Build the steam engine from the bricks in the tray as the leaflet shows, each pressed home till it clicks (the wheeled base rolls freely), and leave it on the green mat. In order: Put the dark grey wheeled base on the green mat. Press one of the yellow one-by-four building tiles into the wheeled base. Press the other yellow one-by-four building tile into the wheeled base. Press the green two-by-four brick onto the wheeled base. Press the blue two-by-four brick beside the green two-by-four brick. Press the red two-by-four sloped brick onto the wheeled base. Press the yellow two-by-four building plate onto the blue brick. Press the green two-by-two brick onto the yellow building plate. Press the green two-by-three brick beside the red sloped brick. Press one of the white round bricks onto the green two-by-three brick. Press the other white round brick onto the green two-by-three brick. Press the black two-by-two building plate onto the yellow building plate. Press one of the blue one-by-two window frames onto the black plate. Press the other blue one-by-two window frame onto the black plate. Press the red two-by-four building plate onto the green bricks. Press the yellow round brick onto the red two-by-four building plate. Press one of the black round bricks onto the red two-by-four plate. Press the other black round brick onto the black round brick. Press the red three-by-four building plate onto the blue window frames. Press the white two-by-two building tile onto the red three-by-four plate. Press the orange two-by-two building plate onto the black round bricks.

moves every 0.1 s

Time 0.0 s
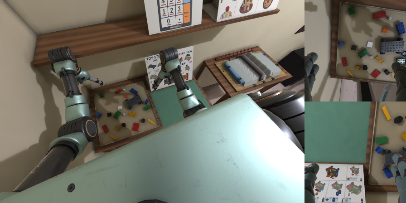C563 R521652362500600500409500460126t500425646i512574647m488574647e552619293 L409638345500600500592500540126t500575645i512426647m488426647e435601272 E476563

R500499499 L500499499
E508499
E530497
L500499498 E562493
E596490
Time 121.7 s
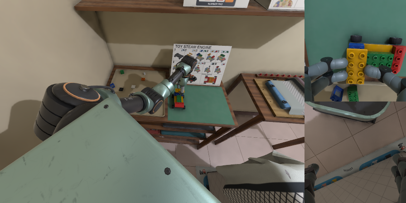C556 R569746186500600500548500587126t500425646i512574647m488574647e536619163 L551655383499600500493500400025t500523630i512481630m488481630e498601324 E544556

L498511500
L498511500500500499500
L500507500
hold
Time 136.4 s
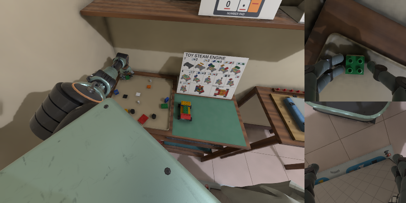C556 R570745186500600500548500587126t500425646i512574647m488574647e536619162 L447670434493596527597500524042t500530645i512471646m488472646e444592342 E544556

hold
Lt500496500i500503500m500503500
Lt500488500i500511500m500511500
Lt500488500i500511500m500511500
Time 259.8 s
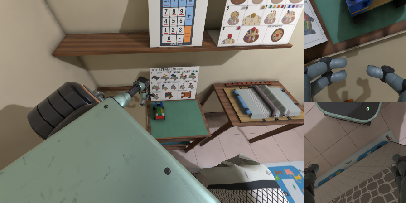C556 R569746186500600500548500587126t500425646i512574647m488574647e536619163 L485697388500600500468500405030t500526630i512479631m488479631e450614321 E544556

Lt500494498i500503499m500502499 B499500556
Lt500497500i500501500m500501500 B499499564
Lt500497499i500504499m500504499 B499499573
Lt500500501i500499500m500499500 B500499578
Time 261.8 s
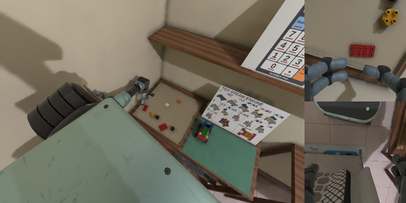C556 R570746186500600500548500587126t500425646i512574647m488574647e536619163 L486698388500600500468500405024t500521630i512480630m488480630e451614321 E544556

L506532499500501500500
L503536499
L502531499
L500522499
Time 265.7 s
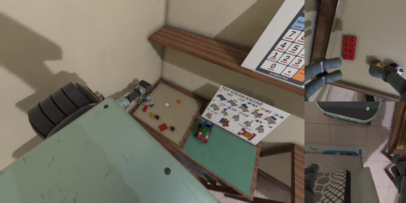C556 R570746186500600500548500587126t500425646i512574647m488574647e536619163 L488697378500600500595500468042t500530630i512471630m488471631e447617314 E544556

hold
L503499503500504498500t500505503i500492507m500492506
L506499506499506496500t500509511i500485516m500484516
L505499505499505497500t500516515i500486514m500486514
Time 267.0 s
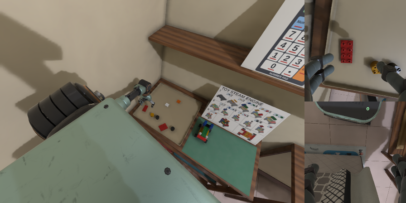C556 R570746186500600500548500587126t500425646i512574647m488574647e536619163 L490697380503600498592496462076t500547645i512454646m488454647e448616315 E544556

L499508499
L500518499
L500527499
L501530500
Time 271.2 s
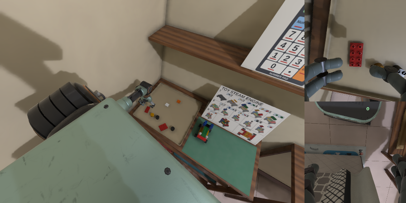C556 R570746186500600500548500587126t500425646i512574647m488574647e536619163 L490702379500600499592500462042t500531630i512473630m488473630e451617315 E544556

L502537500t500499500
L501536499
L500529499
L499518499
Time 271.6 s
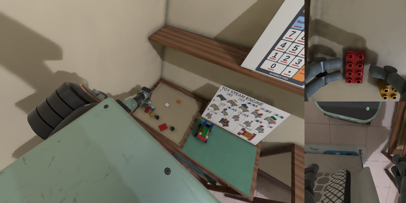C556 R569746186500600500548500587126t500425646i512574647m488574647e536619163 L490715379500600499592500462042t500530630i512472630m488471630e460617318 E544556

hold
hold
hold
hold
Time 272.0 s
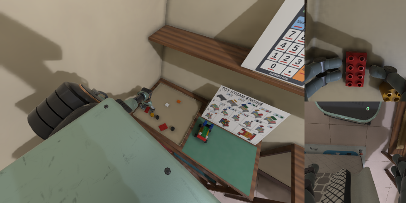C556 R570746186500600500548500587126t500425646i512574647m488574647e536619163 L490716379500600500592500462042t500530630i512472630m488471630e461616318 E544556

L500500499
L500501500
hold
hold
Li500499501
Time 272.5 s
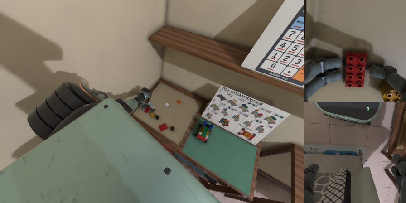C556 R570746186500600500548500587126t500425646i512574647m488574647e536619163 L490717380500600500592500462042t500530629i512472630m488471630e462616319 E544556

hold
Lt500495500i500504501m500504501
Lt500494500
Li500505500m500505500
Li500505500m500505500
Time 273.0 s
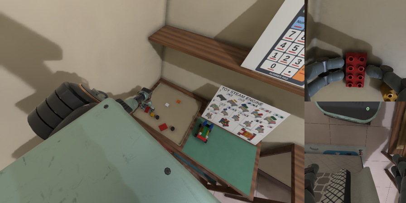C556 R570746186500600500548500587126t500425646i512574647m488574647e536619163 L490716380500600500592500462033t500525629i512475630m488475631e462616319 E544556

Lt500498500i500505500m500505500
Li500505500m500505500
Lt500502500i500505500m500505500
Lt500500499i500501499m500501499
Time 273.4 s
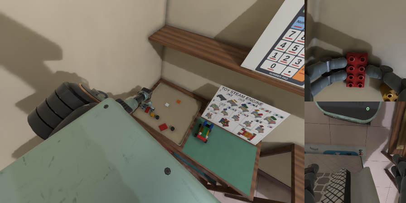C556 R570746186500600500548500587126t500425646i512574647m488574647e536619163 L490716380500600500592500462028t500525630i512479631m488479631e462616319 E544556

Lt500496498i500502499m500502499
Lt500492497i500503498m500503498
Li500504498m500504498
L499497499t500493498i500506498m500506498
L499493499
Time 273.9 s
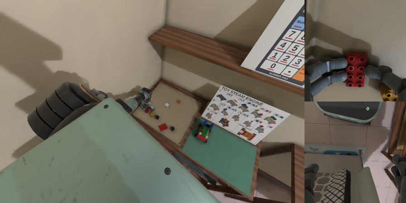C556 R570746186500600500548500587126t500425646i512574647m488574647e536619163 L490716380500600500592500462026t500523629i512480630m488480630e461616318 E544556

L499485499t500493497i500506498m500506498
L500475500500499500500t500492497i500506498m500506498
L503461500500496500500i500507498
L509451500500492500500
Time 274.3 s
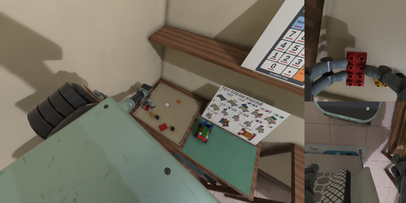C556 R570745186500600500548500587126t500425646i512574647m488574647e536619163 L491707380500600500593500464025t500523629i512480630m488480630e455617316 E544556

L520450500500489500500
L533455501500487500500
L547469502500486500500
L555483503500486500500
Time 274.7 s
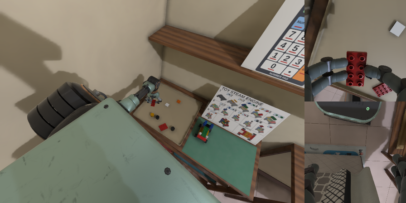C556 R570745186500600500548500587126t500425646i512574647m488574647e537619163 L506689380500600500598500483025t500523630i512481630m488481630e458617316 E544556

L556494503499488500500
L551497503500490500500
L539499502500493500500
L527499500500496500500
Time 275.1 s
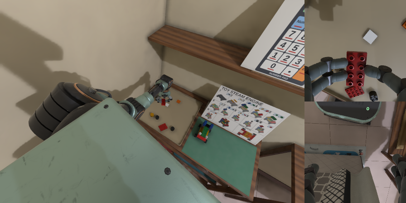C556 R569746186500600500548500587126t500425646i512574647m488574647e536619163 L525688382500600499600500496025t500523630i512481630m488481630e476614319 E544556

L514499500
hold
L499499499
hold
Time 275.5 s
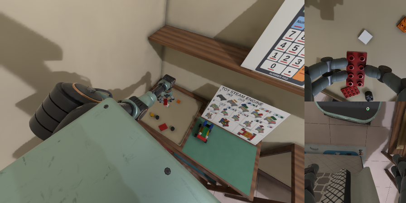C556 R569746186500600500548500587126t500425646i512574647m488574647e536619163 L527688382500600500600500496025t500523630i512481631m488481630e481613320 E544556

hold
B498498493
B496496480
B492493463
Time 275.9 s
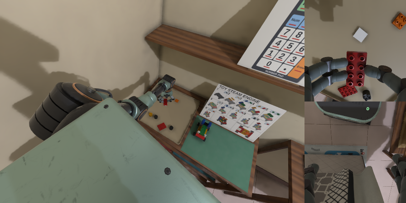C556 R570745185500600500548500587126t500425646i512574647m488574647e537619163 L527688381500600499600500496025t500523630i512481631m488481630e479613319 E544556

B489491450
B486488439
B485486430
B484485424
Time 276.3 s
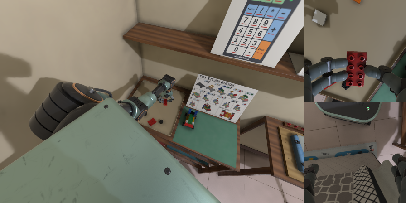C556 R569746186500600500548500587126t500425646i512574647m488574647e537619165 L527688382500600500600500496025t500523630i512481631m488481630e478613320 E544556

L500499499 B483486423
B483486423
B485487430
B487488437
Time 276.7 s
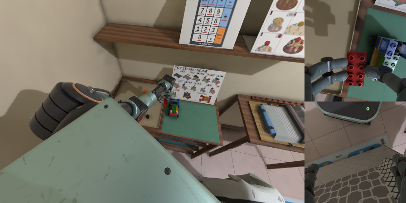C556 R569746186500600500548500587126t500425646i512574647m488574647e537619165 L527688382500600500600500496025t500523630i512481631m488481630e478613321 E544556

B489490448
B491493460
B495496476
hold
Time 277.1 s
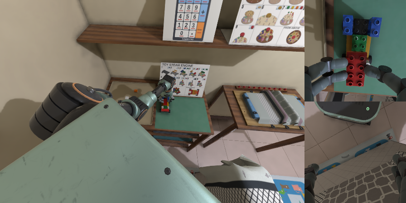C556 R569746187500600500548500587126t500425646i512574647m488574647e536619164 L527688382500600500600500496025t500523630i512481631m488481630e480613321 E544556

hold
hold
hold
hold
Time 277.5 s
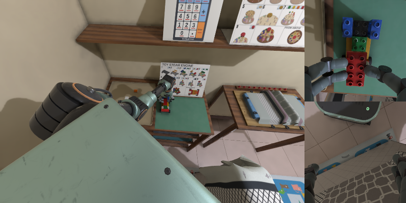C556 R570745186500600500548500587126t500425646i512574647m488574647e536619162 L527688381500600499600500496025t500523630i512481631m488481630e481612319 E544556

hold
hold
hold
hold
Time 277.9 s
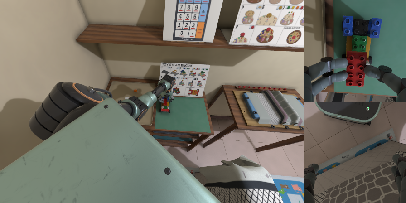C556 R569746186500600500548500587126t500425646i512574647m488574647e536619163 L527688382500600500600500496025t500523630i512481631m488481630e481613320 E544556

hold
L502507501501501500500
L504515503
L504519502501501500500
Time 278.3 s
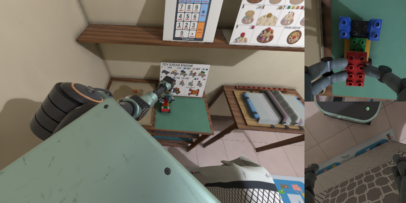C556 R570746186500600500548500587126t500425646i512574647m488574647e536619163 L528692383500600500600500495025t500523630i512481631m488481630e483611321 E544556

L502517501
L500510500
L499503500501500500500
hold
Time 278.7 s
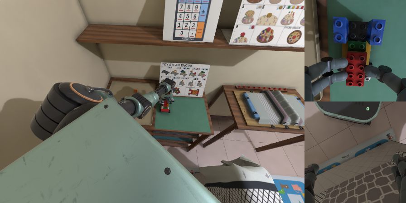C556 R569746186500600500548500587126t500425646i512574647m488574647e536619162 L529696383499600501600501495025t500523630i512481631m488481630e485610322 E544556

hold
hold
hold
L500501498
L500502498
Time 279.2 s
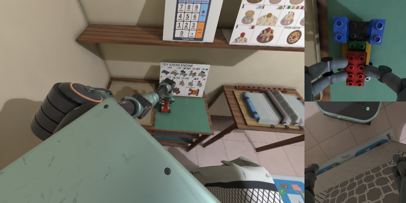C556 R569746186500600500548500587126t500425646i512574647m488574647e536619163 L529696383499600501600501495025t500523630i512481631m488481630e485610322 E544556

L499503498
L499503499
L500503500
L500503500
